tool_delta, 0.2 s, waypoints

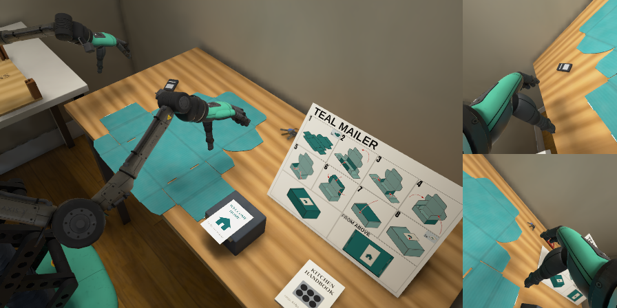R -15 687 730, 27 96 -3, 69 -18 70, 96, tips 15 -12 123, 21 106 124, 4 106 125, -13 107 122, -28 104 102. L -417 698 1108, 0 98 18, -74 12 -66, 96, tips 15 12 123, 21 -106 124, 4 -106 125, -13 -107 122, -28 -104 102. Base. Camera 848, 0 73 69, 100 0 0

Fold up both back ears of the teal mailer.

R501489504507508505500t500500500i500500500m500500500r500500500l500500500 L500500500t500500500
